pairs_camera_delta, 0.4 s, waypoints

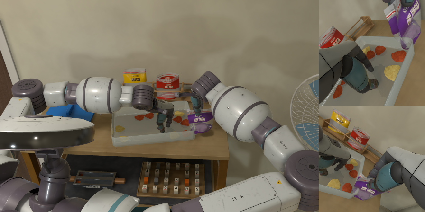R 155 16 1346, 5 73 69, 5 -69 72, 0, tips 20 48 155, 30 67 156, 6 65 155. L 26 92 1466, 5 81 59, -52 52 -68, 13, tips 21 -35 153, 23 -81 155, 9 -54 93. Camera 947, -4 -82 -58

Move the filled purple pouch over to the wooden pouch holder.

R: position x=+1 y=-4 z=-1 grip=+1 thumb thumb_x=+2 thumb_y=+15 thumb_z=-5 index index_x=-1 index_y=-12 index_z=-4 middle middle_x=+0 middle_y=-4 middle_z=-2 | L: position x=+0 y=+4 z=+3 rotation rx=+0.3 ry=+0.0 rz=+0.0 grip=+1 thumb thumb_x=+1 thumb_y=+0 thumb_z=+1 index index_x=+0 index_y=-1 index_z=+0 middle middle_x=+0 middle_y=+0 middle_z=+0
